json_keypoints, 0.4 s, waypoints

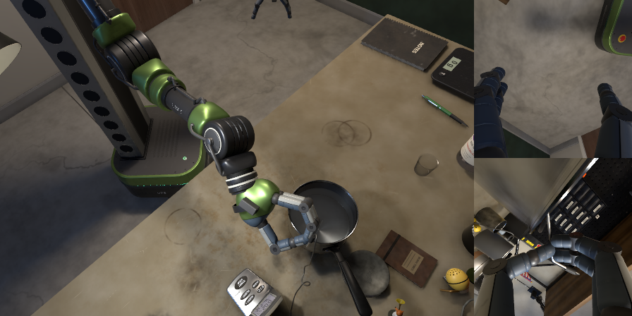R 621 -823 1049, 79 -60 -12, 51 54 67, 0, tips 0 -6 129, 12 6 131, -12 6 131. L 600 220 784, 0 0 -100, -100 0 0, 126, tips 0 75 145, 12 -74 147, -12 -74 147. Camera 542 -1003 1602, -8 54 -84, 100 1 -8
{"right": {"points": [526.3, -750.8, 1063.0, 616.2, -828.2, 1041.9, 626.3, -817.5, 1055.4], "thumb": [0.0, -6.1, 128.6], "index": [11.5, 6.0, 130.7], "middle": [-11.5, 6.0, 130.8]}, "left": {"points": [600.3, 220.1, 904.4, 526.9, 220.3, 784.6, 673.0, 220.3, 784.2], "thumb": [0.0, 75.2, 145.4], "index": [11.5, -74.1, 146.5], "middle": [-11.5, -74.1, 146.5]}}

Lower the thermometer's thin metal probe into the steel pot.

{"right": {"points": [530.6, -742.9, 1050.6, 620.3, -820.8, 1030.5, 630.6, -809.7, 1043.6], "thumb": [0.0, 6.9, 118.6], "index": [11.5, -3.9, 124.7], "middle": [-11.5, -4.0, 124.8]}, "left": {"points": [600.2, 220.3, 904.5, 527.0, 220.3, 784.7, 673.1, 220.3, 784.4]}}
